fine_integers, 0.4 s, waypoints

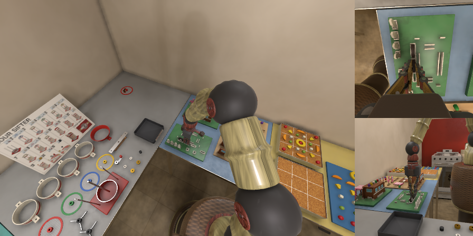R 502 235 52, 0 1 -100, 97 -25 0, 8. Base. Camera 49 210 935, 57 12 -81, 21 -98 0
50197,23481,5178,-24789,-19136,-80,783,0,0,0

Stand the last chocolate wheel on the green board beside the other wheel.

50203,23467,5107,-24800,-19140,-77,1797,12,-1,0
